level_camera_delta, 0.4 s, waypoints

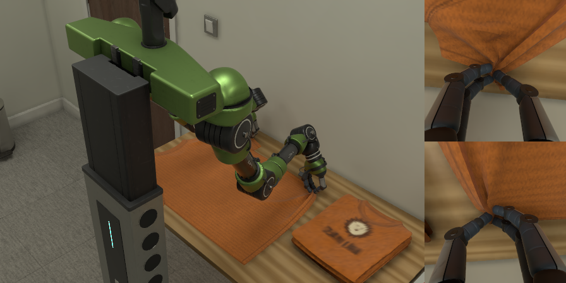R 392 1311 1534, 3 100 5, -68 -2 73, 0, tips 0 -13 145, 12 4 146, -12 0 146. L 167 1310 1915, 15 98 9, -68 4 73, 0, tips 0 5 146, 12 -13 145, -12 -9 148. Base. Camera 2109, 0 58 82, 100 0 0

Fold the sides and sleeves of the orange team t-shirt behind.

R500495500501500499500t500527485i500481489m500478487 L499488499501500500500t500471481i500520490m500525486 B500500500
